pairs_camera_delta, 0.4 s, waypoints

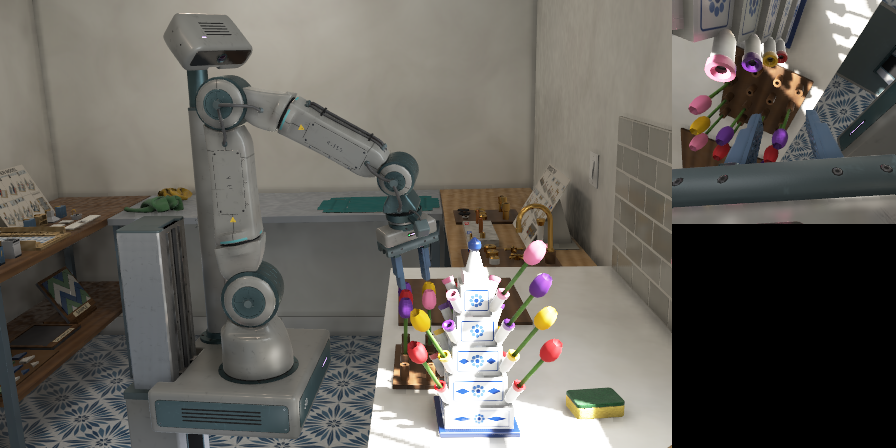R 155 108 1405, 17 90 40, -91 30 -28, 44. Base. Camera 1608, -4 -97 -23

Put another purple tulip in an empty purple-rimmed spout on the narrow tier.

position x=-2 y=+20 z=+133 rotation rx=-12.3 ry=-18.3 rz=+1.7 | base forward=+0 left=+0 turn_left=+0.0
